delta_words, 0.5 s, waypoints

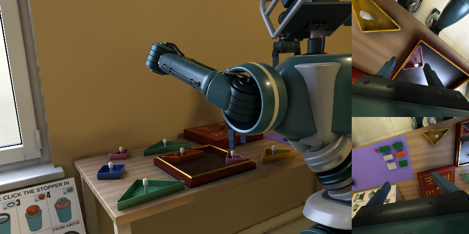R 463 84 1276, 0 100 0, -88 0 -48, 110. L 210 321 1057, 0 100 0, -64 0 -77, 72. Base. Camera 404, -1 20 98, 100 6 0

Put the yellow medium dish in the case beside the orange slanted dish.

R right 0 L right 140 down 9 away 47 ccw 9 B500500500
